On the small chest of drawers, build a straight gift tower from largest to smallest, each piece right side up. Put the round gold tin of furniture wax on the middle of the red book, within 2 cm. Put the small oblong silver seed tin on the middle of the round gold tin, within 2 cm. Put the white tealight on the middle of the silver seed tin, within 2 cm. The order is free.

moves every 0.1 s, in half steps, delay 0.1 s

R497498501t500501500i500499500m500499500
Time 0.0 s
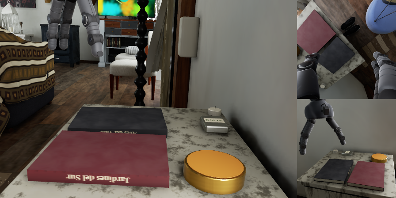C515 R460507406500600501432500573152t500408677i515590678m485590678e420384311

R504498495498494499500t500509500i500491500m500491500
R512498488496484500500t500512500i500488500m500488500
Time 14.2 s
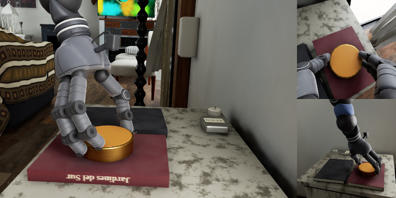C515 R485542361537589473449495414087t500441676i515544677m485557678e429377324

Rt500496500i500505500m500504500
Rt500495500i500518501m500505500
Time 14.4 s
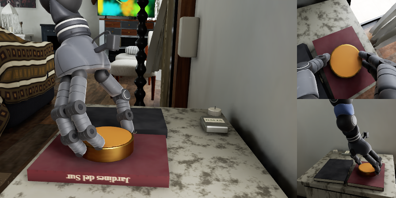C515 R485542361537589473449495414090t500440676i515545677m485559678e429377324

Rt500499500i500520500m500502500
Rt500501500i500514500m500499500
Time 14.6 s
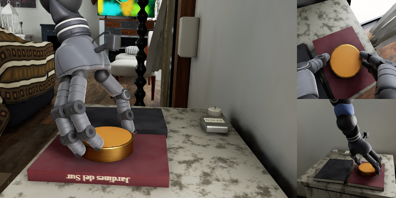C515 R485542361537589473449495414097t500437677i515551678m485561678e429377324

Ri500503500
Ri500498500m500499500
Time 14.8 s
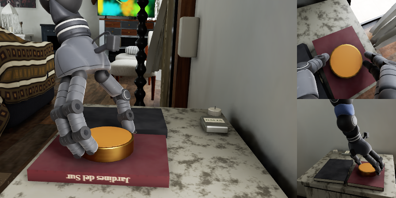C515 R485542361537589473449495414102t500438676i515563678m485561678e429377324

Ri500497500
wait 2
R497480501t500496500i500503500m500503500
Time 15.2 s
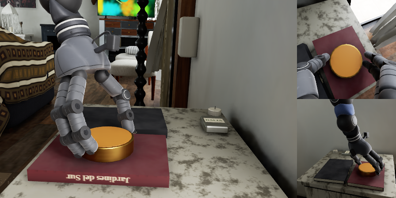C515 R485542361537589473449495414101t500438676i515561678m485561678e429377324

R501460503
R510442511500498500500t500497500m500503500e477460511
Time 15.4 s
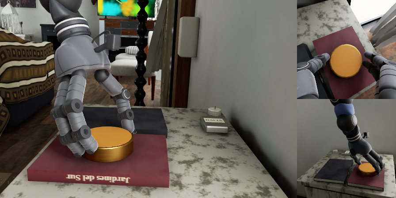C515 R485541361537589473449495414102t500437677i515562678m485561678e428376324

R525438523500494500500t500504500i500496500m500497500
R551458542500488500500t500507500
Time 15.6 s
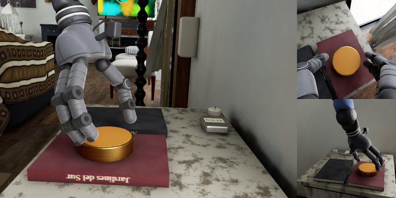C515 R486535362537589473449495414107t500434677i515564678m485563678e425371325

R569486555499482497500t500504500i500497500m500497500
R579500562499478497500t500504500i500497500m500497500
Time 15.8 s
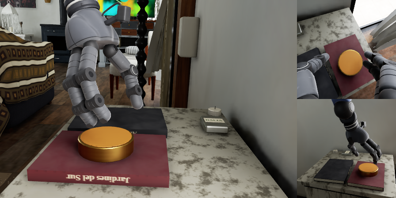C515 R493530368539589476455495411099t500439677i515560678m485561678e427371328

R577500566499476497500t500509500i500493500m500493500e542538509
R577498566500476496500t500499500i500498500m500498500e542538513
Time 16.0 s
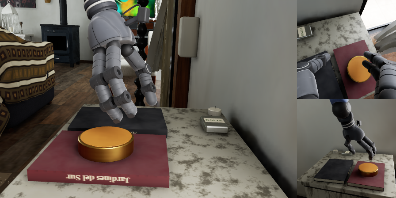C515 R503531375541589478462495408096t500441677i515559678m485559678e432375329

R576498565500478496500i500502500m500501500
R578500564500478496500m500503500
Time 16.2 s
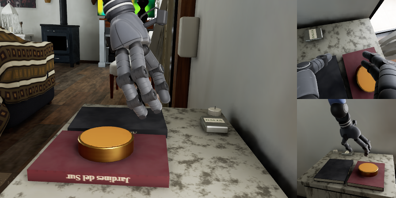C515 R509531380543588481468495405089t500444677i515556678m485556678e434376330

R576504563500476496500
R575508562500476496500
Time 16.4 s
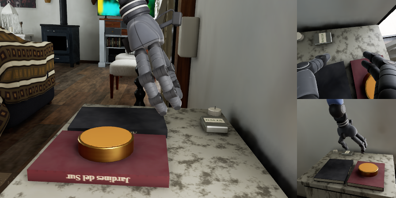C515 R518531387545588484476494403096t500440677i515559678m485558678e439381332

R568510557500476496500
R559508548500476496500e529534514
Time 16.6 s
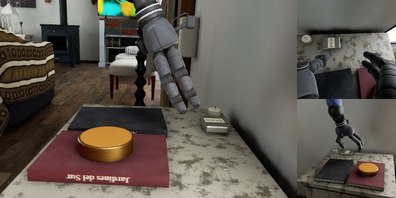C515 R526532394547587487485494401098t500439677i515559678m485559678e443385334

R547508540500480496500e523528511
R536506531502488496500e522526510
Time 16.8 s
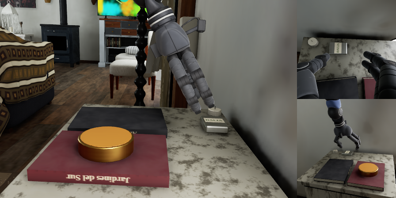C515 R533534400549587491494493400098t500439677i515560678m485559678e447388337

R525506523
R512500512
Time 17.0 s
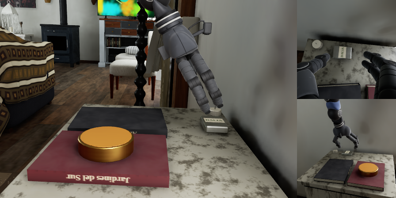C515 R539535404550586494499494400098t500439677i515560678m485559678e450390339

hold
hold
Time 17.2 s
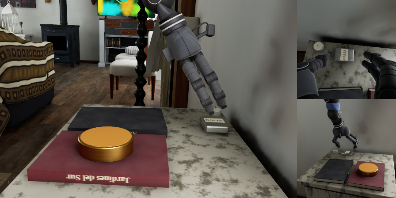C515 R540536405550586494499494400098t500439677i515560678m485559678e450391340

R497496501
R499498502
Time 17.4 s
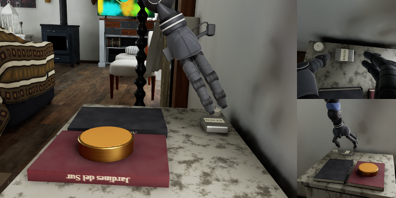C515 R540535405550586494499494400098t500439677i515560678m485559678e450391339

R506506501
R514516502500502500500t500502500i500499500
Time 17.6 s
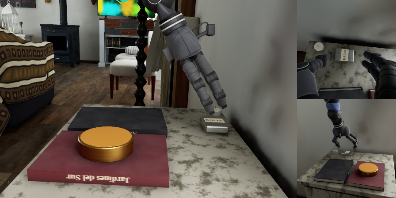C515 R540535405550586494499494400098t500439677i515560678m485559678e450391340

R522532506500504500500i500498500m500499500
R523542507500504500500t500504500i500496500m500497500
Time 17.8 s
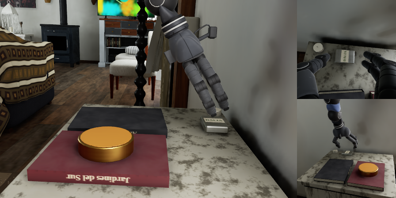C515 R542537406550586494498494400098t500439677i515560678m485559678e452392341

R516542503i500498500m500498500
R506534501t500502500i500497500m500497500
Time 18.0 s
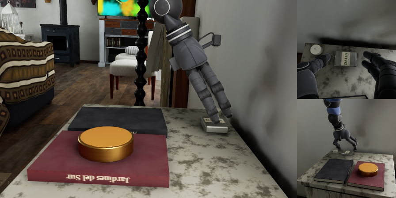C515 R545544406550586493496494400093t500442677i515557678m485557678e456397345

R499520502501500498500t500502500i500496500m500496500
R496510500t500503500
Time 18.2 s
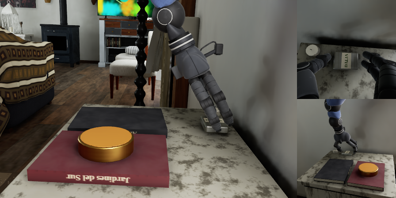C515 R546547406550586493496494400092t500443677i515557678m485557678e457398345

Rt500502500
R498500499
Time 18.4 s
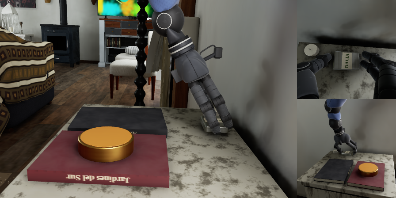C515 R546548406550586493496494400088t500444677i515554678m485554678e457399345

hold
Rt500504500i500496500m500496500
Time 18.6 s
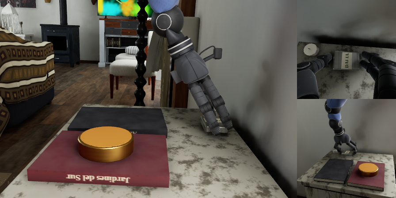C515 R546549406550586493496494400086t500445677i515553678m485554678e458399345

Rt500512500i500488500m500488500
Rt500512500i500488500
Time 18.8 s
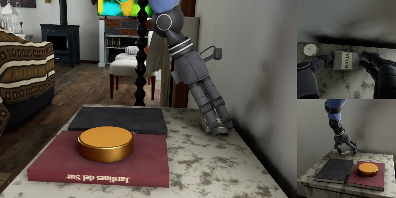C515 R546549406550586493496494400085t500446677i515553678m485553678e458399345

Rt500505500i500496500m500494500
Rt500502500i500502500m500497500
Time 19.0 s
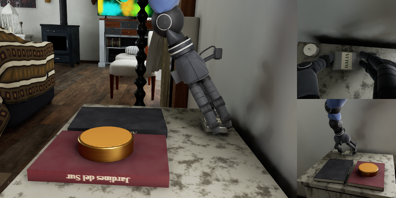C515 R546549406550586493496494400074t500451677i515545678m485550678e458399346

Rt500506499i500499500m500494499
Rt500509498i500496499m500492499
hold
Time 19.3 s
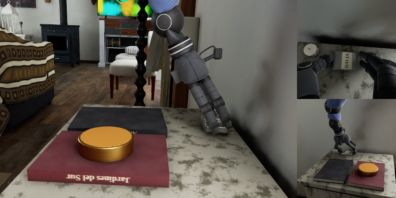C515 R546549406550586493496494400073t500452677i515545678m485550678e458399346

Rt500511499i500493500m500489499
Rm500488499
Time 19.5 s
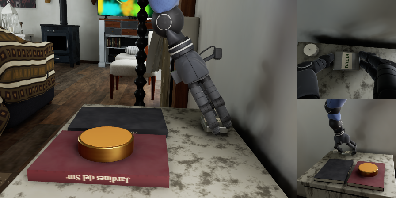C515 R546549406550586493496494400072t500452676i515544677m485550678e458399346

Ri500495500
R496496500
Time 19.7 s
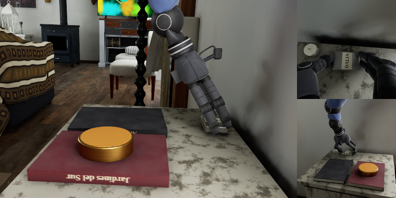C515 R546549406550586493496494400072t500453676i515543678m485550678e458399346

R493484497
R490466493
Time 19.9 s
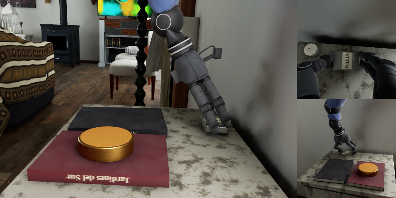C515 R545548406550586493496494400071t500453677i515542677m485550678e458399346

R481442489
R470430479e465462472
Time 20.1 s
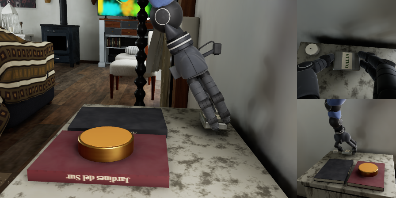C515 R543543405550586493496494400071t500453677i515542678m485550678e454396342

R448434464e456424495
R429446449e448392517
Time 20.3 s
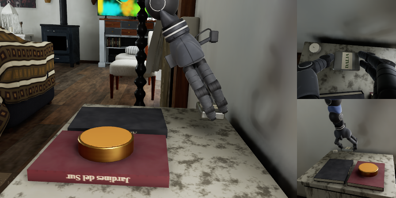C515 R538536401550586493496495400071t500453677i515542678m485550678e449387340

R418458439e443408504
R416470435e441444474
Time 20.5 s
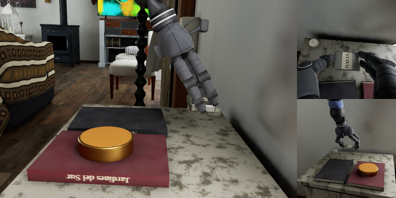C515 R532532397551586493496494400071t500453677i515542678m485550678e445380342

R415476433
R414478435
